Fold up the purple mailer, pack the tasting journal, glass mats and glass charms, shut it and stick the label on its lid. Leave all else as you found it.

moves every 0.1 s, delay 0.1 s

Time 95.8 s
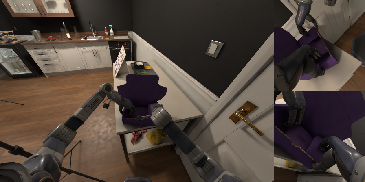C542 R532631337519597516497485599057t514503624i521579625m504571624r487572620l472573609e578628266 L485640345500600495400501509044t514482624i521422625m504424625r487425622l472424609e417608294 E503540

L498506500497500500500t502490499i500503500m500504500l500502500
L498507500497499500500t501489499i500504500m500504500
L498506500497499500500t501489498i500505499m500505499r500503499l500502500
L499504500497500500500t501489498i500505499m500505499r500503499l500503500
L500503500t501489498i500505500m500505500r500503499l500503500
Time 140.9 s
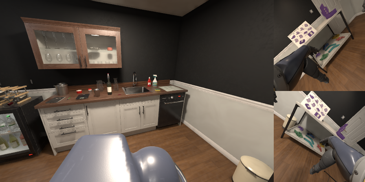C519 R604659190536593509589463524096t515488623i521606624m504606626r488606622l472604602e501635130 L599659270537593494408537515096t515512623i521394624m504394626r487393622l472397603e491635318 E586517

B515567485
B514565485
B514563485
B513561486
B513558487
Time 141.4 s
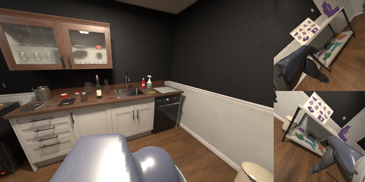C519 R604659190536593509589463524096t515488623i521606624m504606626r488606622l472604602e501635133 L599659270537593494408537515096t515512623i521394624m504394626r487393622l472397603e492635322 E586517

B512555487
B511552487
B510550488
B510546490
B509542491
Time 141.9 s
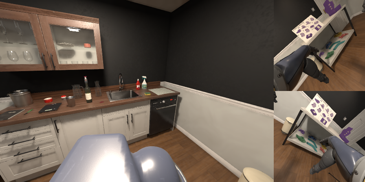C519 R604659190536593509589463524096t515488623i521606624m504606626r488606622l472604602e501635130 L599659270537593494408537515096t515512623i521394624m504394626r487393622l472397603e491635318 E586517

B509539491
B508535491
B507531493
B505527494
B504523495
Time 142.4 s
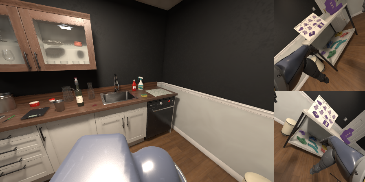C519 R604659190536593509589463524096t515488623i521606624m504606626r488606622l472604602e501635131 L599659270537593494408537515096t515512623i521394624m504394626r487393622l472397603e491635319 E586517

B504519495
B503515496
B502510498
B501505499
B501502499
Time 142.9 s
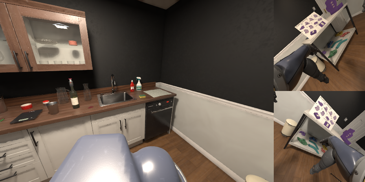C519 R604659190536593509589463524096t515488623i521606624m504606626r488606622l472604602e501635129 L599659270537593494408537514096t515512623i521394624m504394626r487393622l472397603e491635318 E586517

B500503498
B500508495
B499513491
B499517488
B499521485
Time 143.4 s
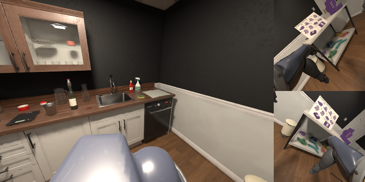C519 R604659190536593510589463524096t515488623i521606624m504606626r488606622l472604602e501635130 L599659270537593494408537515096t515512623i521394624m504394626r487393622l472397603e491635319 E586517

B499526482
B499531479
B498535476
B498538473
B499542470
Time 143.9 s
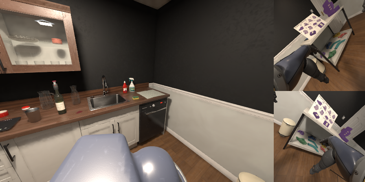C519 R604659190536593510590463524096t515488623i521606624m504606626r488606622l472604602e500635133 L599659270537593494408537515096t515512623i521394624m504394626r487393622l472397603e492635321 E586517

B499546468
B498549465
B498553463
B499556461
B499559459
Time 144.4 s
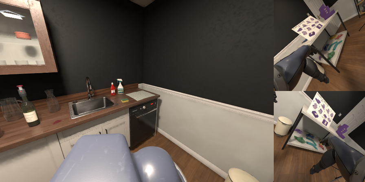C519 R604659190536593510589462524096t515488623i521606624m504606626r488606622l472604602e499635134 L599659270537593494408537515096t515512623i521394624m504394626r487393622l472397603e492635322 E586517

B499562456
B499564455
B498566453
B498568452
B499571451
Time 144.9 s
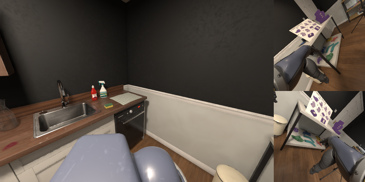C519 R604659190536593510589462524096t515488623i521606624m504606626r488606622l472604602e501635130 L599659270537593494408537515096t515512623i521394624m504394626r487393622l472397603e491635319 E586517

B499572450
B499573449
B499574448
B499574448
B499574448
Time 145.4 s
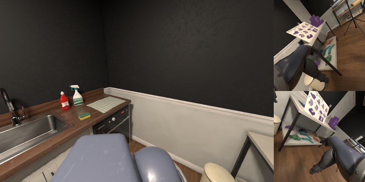C519 R604659190536593510589462524096t515488623i521606624m504606626r488606622l472604602e499635134 L599659270537593494408537515096t515512623i521394624m504394626r487393622l472397603e493635323 E586517

B499575448
B499575447
B499574448
B499573449
B499572449
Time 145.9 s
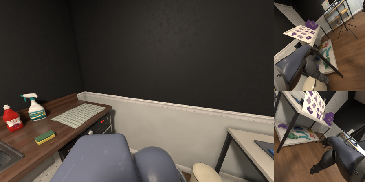C519 R604659190536593509589462524096t515488623i521606624m504606626r488606622l472604602e499635134 L599659270537593494408537515096t515512623i521394624m504394626r487393622l472397603e493635322 E586517

B499571450
B499569452
B499567453
B498565454
B498563456
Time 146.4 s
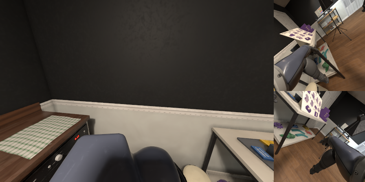C519 R604659190536593509589462524096t515488623i521606624m504606626r488606622l472604602e501635130 L599659270537593494408537515096t515512623i521394624m504394626r487393622l472397603e491635318 E586517

B499560458
B499557460
B498554462
B498551464
B499547467
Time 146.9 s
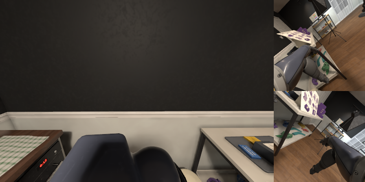C519 R604659190536593509589463524096t515488623i521606624m504606626r488606622l472604602e501635130 L599659270537593494408537515096t515512623i521394624m504394626r487393622l472397603e491635318 E586517

B499543469
B499540472
B499536475
B498532478
B498527481
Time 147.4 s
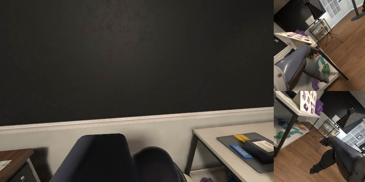C519 R604659190536593509589463524096t515488623i521606624m504606626r488606622l472604602e501635130 L599659270537593494408537514096t515512623i521394624m504394626r487393622l472397603e491635318 E586517

B499523484
B499519487
B499514490
B500509493
B500505496
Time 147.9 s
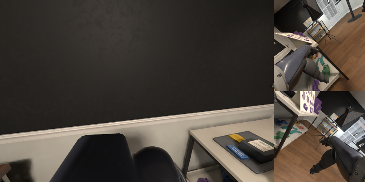C519 R604659190536593509589463524096t515488623i521606624m504606626r488606622l472604602e501635130 L599659270537593494408537514096t515512623i521394624m504394626r487393622l472397603e491635318 E586517

hold
hold
hold
hold
hold
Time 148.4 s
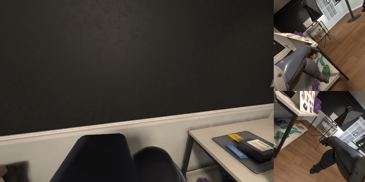C519 R604659190536593509589463524096t515488623i521606624m504606626r488606622l472604602e501635130 L599659270537593494408537515096t515512623i521394624m504394626r487393622l472397603e491635318 E586517

E493502
E472507
E440514
E406521
E379527
E362531
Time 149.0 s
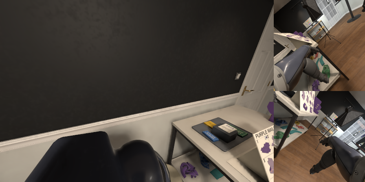C523 R609657227531593521576463553096t515488623i521606624m504606626r488606622l472604602e533633136 L578657301537593507409537483096t515512623i521394624m504394626r487393622l472397603e460633310 E566522

E357532
E366531
E387526
E418519
E453511
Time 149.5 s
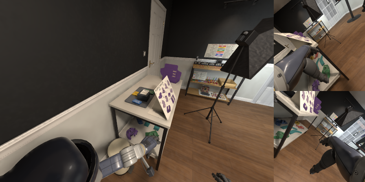C532 R584653295511593536526463589096t515488623i521606624m504606626r488606622l472604602e581629176 L513653333524593528440537429096t515512623i521394624m504394626r487393622l472397603e415629266 E527531

hold
hold
hold
hold
hold
hold
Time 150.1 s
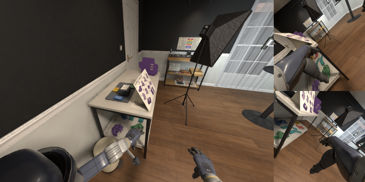C533 R578653301508593537519463591096t515488623i521606624m504606626r488606622l472604602e585629182 L505653334522593530445537425096t515512623i521394624m504394626r487393622l472397603e412628259 E523532

L486484506498498501500e488490513
L473469514497496501500e482484519
L468463517497495501500e483484518
L467463516496495502500e485483518
L468464516496495502500e483479520
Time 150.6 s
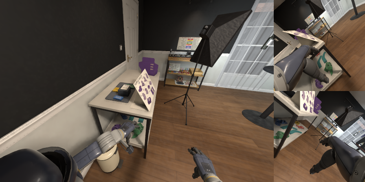C533 R578653301508593537519462591096t515488623i521606624m504606626r488606622l472604602e585629182 L490636341517595526450531419096t515512623i521394624m504394626r487393622l472397603e405621267 E523532

L468466516496495502500
L466470517496495502500
L464474519497495501500
L462481520497495501500
L460486521496495502500
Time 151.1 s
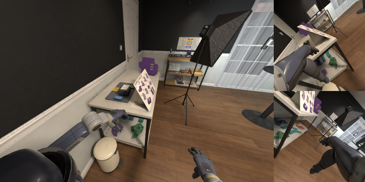C533 R578653301508593537519463591096t515488623i521606624m504606626r488606622l472604602e585629182 L473623351513597521457524413096t515512623i521394624m504394626r487393622l472397603e396608274 E523532

L458490522496495502500e487479499
L456494522497495501500e490482496
L455496523497495501500e492485497
L455496523496495502500
L455496523496495502500
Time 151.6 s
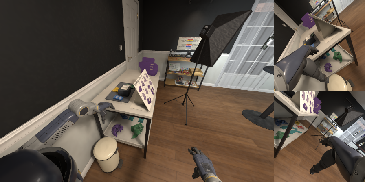C533 R578653301508593537519463591096t515488623i521606624m504606626r488606622l472604602e585629182 L447620365508599514465515407096t515512623i521394624m504394626r487393622l472397603e391598274 E523532

L456497523497495502500
L456497523497495502500e496486507
L456497523496495502500e497484511
L455496523496495502500e499486514
L456496523497495502500e500487515
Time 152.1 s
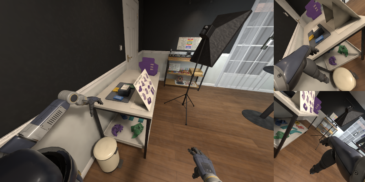C533 R578653301508593537519463591096t515488623i521606624m504606626r488606622l472604602e585628182 L422619379504600506473507404096t515512623i521394624m504394626r487393622l472397603e389591279 E523532

L456496522497495502500e501486517
L456496522497495502500e502484519
L455496523497495502500
L459496521497495502500
L475497512
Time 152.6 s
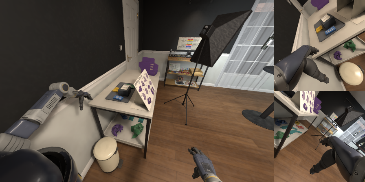C533 R578653301508593537519463591096t515488623i521606624m504606626r488606622l472604602e585629182 L399617391501600500482500402096t515512623i521394624m504394626r487393622l472397603e392583290 E523532

L492498503
L500499499500499501500
L501499498
hold
hold
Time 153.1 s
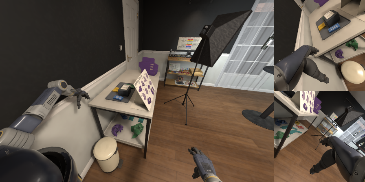C533 R578653301508593537519463591096t515488623i521606624m504606626r488606622l472604602e585628182 L399617392500600500483500402096t515512623i521394624m504394626r487393622l472397603e392582291 E523532

hold
hold
L500498498
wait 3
B502501499
B509504497
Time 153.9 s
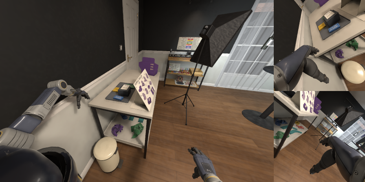C533 R578653301508593537519462591096t515488623i521606624m504606626r488606622l472604602e585629182 L398617392500600500483500402096t515512623i521394624m504394626r487393622l472397603e392583291 E523532

B519508494
B529512491
B537516488
B545519486
B551521484
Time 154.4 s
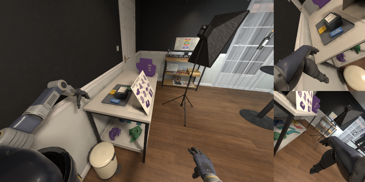C533 R578653301508593537519462591096t515488623i521606624m504606626r488606622l472604602e585629183 L399617392500600500483500402096t515512623i521394624m504394626r487393622l472397603e392583292 E523532

B556523482
L501499500 B559525481
B561525481
B561525481
B559525481
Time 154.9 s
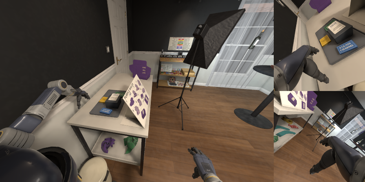C533 R578653301508593536519463591096t515488623i521606624m504606626r488606622l472604602e585629179 L399617392500600500483500402096t515512623i521394624m504394626r487393622l472397603e392582286 E523532

B556524482
B551521483
B545518485
B538516488
B529513491
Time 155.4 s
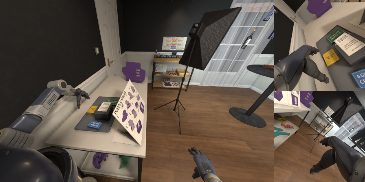C533 R578653300508593536519463591096t515488623i521606624m504606626r488606622l472604602e585628181 L398617391500600500483500402096t515512623i521394624m504394626r487393622l472397603e392582290 E523532

B520508494
B510504497
hold
hold
hold
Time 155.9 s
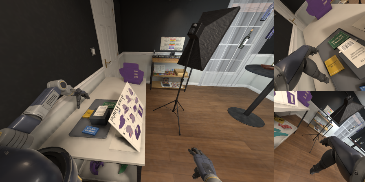C533 R578652301508593537519462591096t515488623i521606624m504606626r488606622l472604602e585628182 L398616391500600500483500402096t515512623i521394624m504394626r487393622l472397603e392582291 E523532

hold
hold
hold
hold
hold
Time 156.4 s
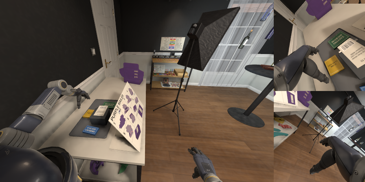C533 R578653301508593536519463591096t515488623i521606624m504606626r488606622l472604602e585629182 L398617392500600500483500402096t515512623i521394624m504394626r487393622l472397603e392582291 E523532

hold
L501502499
L504517500500499500500
L507532501
L509540501500499500500
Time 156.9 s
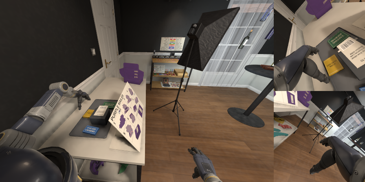C533 R578653301508593537519463591096t515488623i521606624m504606626r488606622l472604602e585629182 L400624392500600500484500401096t515512623i521394624m504394626r487393622l472397603e393587291 E523532

L509540500e505519497
L507540500501499500500e505518497
L504538499e506518498
L502532499500499500500
L501522499
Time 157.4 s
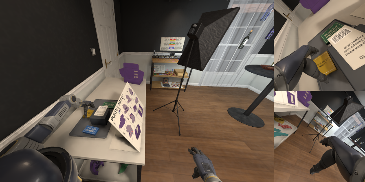C533 R578653301508593537519463591096t515488623i521606624m504606626r488606622l472604602e585628182 L403647393500600500485500401096t515512623i521394624m504394626r487393622l472397603e396597290 E523532

L500511499
hold
hold
Lt500491501i500504501m499504499r500505500l500504502
Lt500484501i500512501m499512499r500512500l500510505
Lt500485501i500515501m500512500l500510505
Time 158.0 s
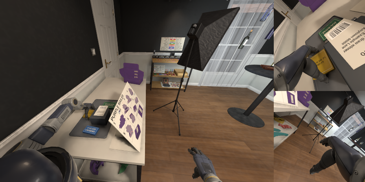C533 R578653301508593537519463591096t515488623i521606624m504606626r488606622l472604602e585629182 L403649393500600500485500401089t515503624i521400625m504399625r487399622l472403606e397598290 E523532

Lt500498500i500512500m500512500r500511500l500505502
Lt500486502i500504502m500502501r500501500l500499500
Lt501470500i500509502m500504500r500502500l500498499
Lt501455496i499515502m500505500r500502500
Lt501460496i499519501m500510500
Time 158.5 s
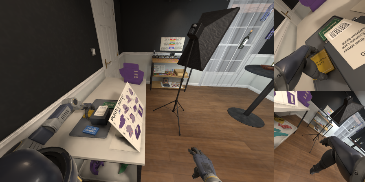C533 R578653301508593537519463591096t515488623i521606624m504606626r488606622l472604602e585629182 L403649393500600500485500401082t516500625i521403626m504402625r487403622l473407608e397598290 E523532

Li500521501m501512500r501506501
Lt500464496
hold
hold
hold
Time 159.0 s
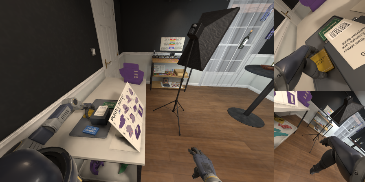C533 R578653301508593537519463591096t515488623i521606624m504606626r488606622l472604602e585629182 L403649393500600500486500401081t516498625i521403625m504402625r488402622l473408608e397598290 E523532

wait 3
L501477499
L501455499
L501447499e491474503
L503451500e493474505
L511461507e499478511
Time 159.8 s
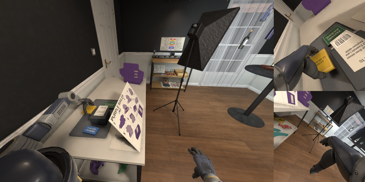C533 R578653301508593537519463591096t515488623i521606624m504606626r488606622l472604602e585628182 L403629393500600500486500401081t516498625i521403625m504402625r488402622l473408608e394589291 E523532

L521472515500499500500
L531485523
L537494528500498500500
L540497531
L540498531501498500500e525491534
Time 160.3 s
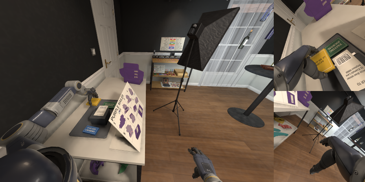C533 R578653301508593537519463591096t515488623i521606624m504606626r488606622l472604602e585628182 L420621406500600499488499401081t516498625i521403625m504402625r488402622l473408608e401583305 E523532

L539498530e527490532
L537500528501498501500e529492529
L530508521
L520517514
L509527506
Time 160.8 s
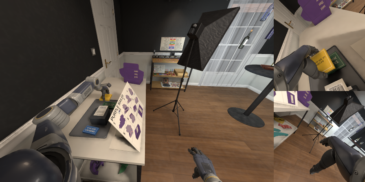C533 R578653301508593537519463591096t515488623i521606624m504606626r488606622l472604602e585628182 L436624419500600500491500400081t516498625i521403625m504402625r488402622l473408608e415580317 E523532

L502530501
L500520498
hold
L500498499500500500500
Lt499463496l500499500
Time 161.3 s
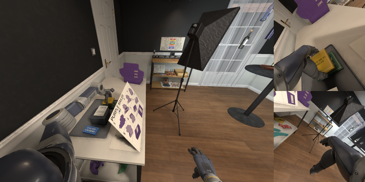C533 R578652301508593537519463591096t515488623i521606624m504606626r488606622l472604602e585628182 L438634420500600500490500400081t516498625i521403625m504402625r488402622l473407608e417585317 E523532

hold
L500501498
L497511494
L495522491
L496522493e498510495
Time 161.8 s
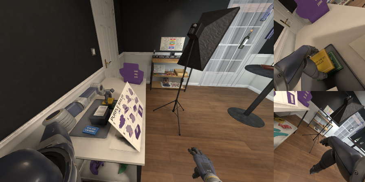C533 R578653301508593537519463591096t515488623i521606624m504606626r488606622l472604602e585628182 L436639418500600500491500400081t515498625i521403625m504402625r488402622l473407608e416588316 E523532

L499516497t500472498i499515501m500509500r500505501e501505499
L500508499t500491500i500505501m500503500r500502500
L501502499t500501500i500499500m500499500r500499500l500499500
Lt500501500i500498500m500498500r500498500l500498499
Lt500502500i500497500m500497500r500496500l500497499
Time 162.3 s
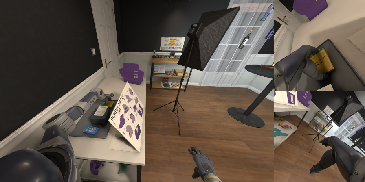C533 R578653301508593537519463591096t515488623i521606624m504606626r488606622l472604602e585628182 L436644418500600500490500400086t515502624i521401625m504401625r488401622l473406607e416590315 E523532

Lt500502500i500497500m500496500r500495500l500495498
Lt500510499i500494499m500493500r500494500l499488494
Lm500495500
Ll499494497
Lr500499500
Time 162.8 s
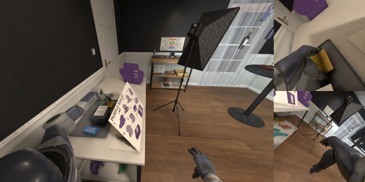C533 R578653301508593537519463591096t515488623i521606624m504606626r488606622l472604602e585628182 L436644418500600500491500400096t515512623i521394624m504394625r487394622l472395602e416590315 E523532

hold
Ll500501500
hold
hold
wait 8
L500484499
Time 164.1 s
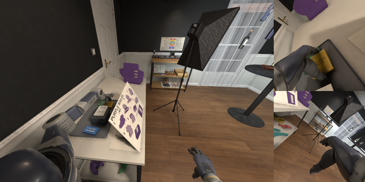C533 R578653301508593537519463591096t515488623i521606624m504606626r488606622l472604602e585628182 L436644418500600500491500400096t515512623i521394624m504394625r487393622l472396602e416590315 E523532

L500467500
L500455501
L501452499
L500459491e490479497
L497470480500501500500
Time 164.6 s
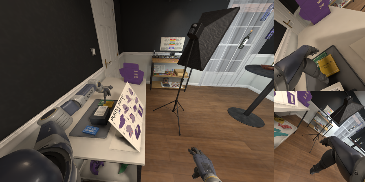C533 R578653301508593537519463591096t515488623i521606624m504606626r488606622l472604602e585628182 L436623417500600500490500400096t515512623i521394624m504394625r487393622l472396602e412580316 E523532

L494484465500502500500
L493494454500503499500
L492500449500503499500e469511461
L492500448499503500500e473509460
L493501448499503500500e477510459
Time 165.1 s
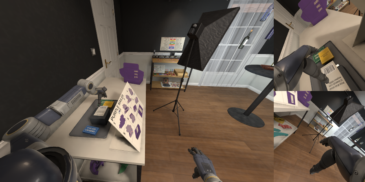C533 R578653301508593537519463591096t515488623i521606624m504606626r488606622l472604602e585629182 L431619391499600501485501401096t515512623i521394624m504394625r487393622l472396602e396583298 E523532

L493501448499504500500e480510458
L492501448499504499500e484510458
L492501448499503499500e487509456
L492501449499503500500e490509454
L493501451499503500500e493508455
